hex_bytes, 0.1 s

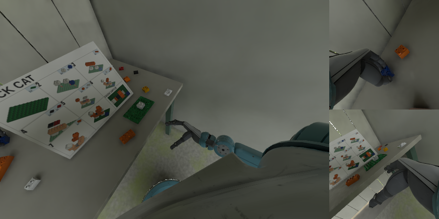R 26 481 200, -93 34 -17, -16 5 99, 96, tips 15 -12 123, 21 106 124, 4 106 125. L -715 468 169, 0 100 0, 54 0 -84, 26, tips 16 -26 124, 21 -67 125, 4 -67 125. Base. Camera 487, 0 81 58, 100 0 0

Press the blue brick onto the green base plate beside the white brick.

8008008008008008000008008008008008008008008008007FF8007D0800800800E22800800800800800800800800800800800800
